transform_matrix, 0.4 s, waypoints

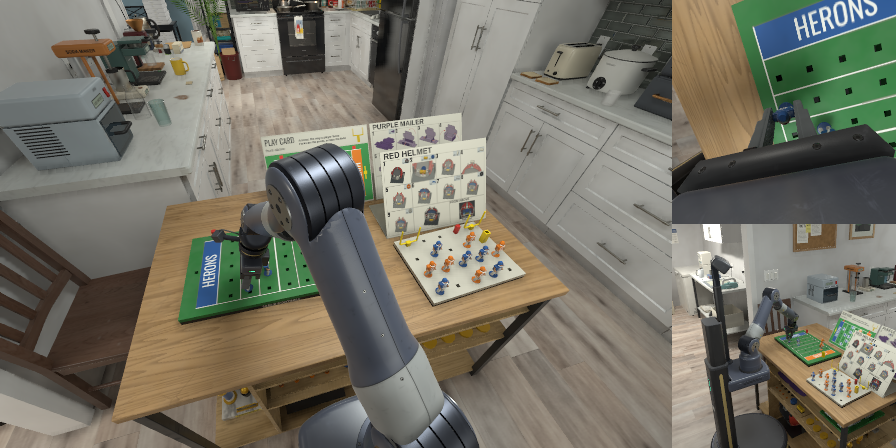R 516 264 90, 1 34 -94, 100 -1 1, 29. Base. Head -14 44. Camera 21 134 726, 70 -18 -69, -25 -97 0
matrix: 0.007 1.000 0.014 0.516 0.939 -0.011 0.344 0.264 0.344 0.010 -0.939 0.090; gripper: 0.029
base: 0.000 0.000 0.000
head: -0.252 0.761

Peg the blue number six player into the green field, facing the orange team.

matrix: 0.005 1.000 0.018 0.517 0.942 -0.011 0.335 0.264 0.335 0.015 -0.942 0.075; gripper: 0.000
